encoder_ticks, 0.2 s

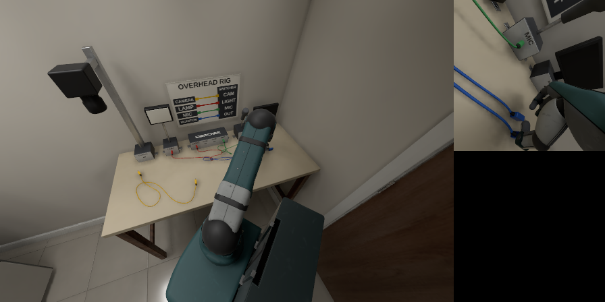R joints 83 53 86 -3 -38, 134 -683 893, -34 -25 -91, 59 -81 0, 16, tips 17 25 107, 17 68 108, 7 43 74. Torso joints 677. Base. Head -59 47. Camera -19 104 1629, 36 -59 -73, -86 -52 0
2994,2652,3032,2013,1618,16,17,25,107,17,68,108,7,43,74,677,0,0,2048,1379,2579

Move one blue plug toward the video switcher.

2994,2671,3027,1998,1618,16,17,25,107,17,69,108,7,44,73,677,0,0,2048,1379,2579
